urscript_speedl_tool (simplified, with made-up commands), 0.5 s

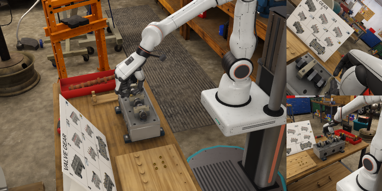R -97 806 1190, 0 100 1, -91 1 -40, 2, tips 24 49 155, 25 84 157, 9 62 105, -14 57 94, -30 55 85. Base. Camera 958, -3 56 83, 100 5 0

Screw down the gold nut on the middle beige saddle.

speedl(in_tool([0.001, 0.004, -0.001, 0.00, 0.00, -1.01]), a=5)
rq_move(251)
set_thumb([0.000, 0.000, 0.000])
set_index([0.000, 0.000, 0.000])
set_middle([0.000, 0.000, 0.000])
set_ring([0.000, 0.000, 0.000])
set_little([0.000, 0.000, 0.000])
set_base([0.000, 0.000, 0.000])
